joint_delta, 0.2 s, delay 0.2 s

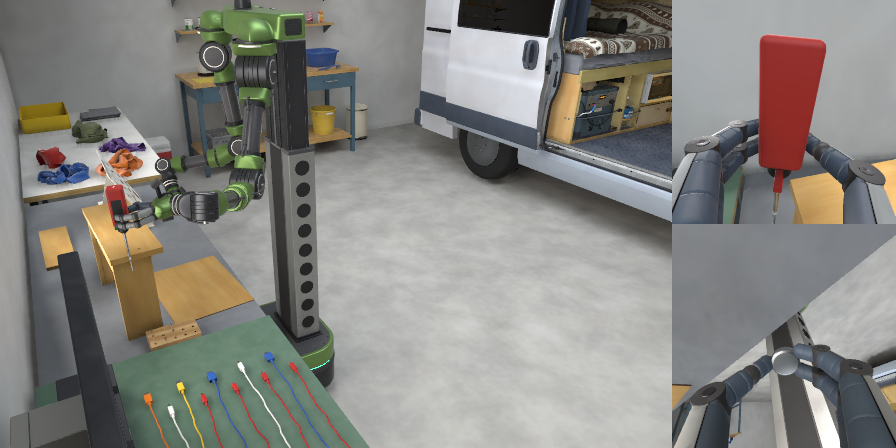R joints 25 -16 96 40 -100 117, 250 -219 72, -51 25 -82, -60 -79 13, 20, tips 0 -19 144, 12 18 145, -12 18 145. L joints 51 22 85 88 -103 20, 609 516 436, 98 -18 -12, -18 -98 -2, 35, tips 0 25 144, 12 -27 146, -12 -27 146. Torso joints 750. Base. Camera 731 1966 1045, -43 -79 -43, -88 48 -1

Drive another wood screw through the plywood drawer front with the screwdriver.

R500500501500500500485t500541474i500467483m500466481 L479396754490599659485t500460479i500538482m500538482 B500500500
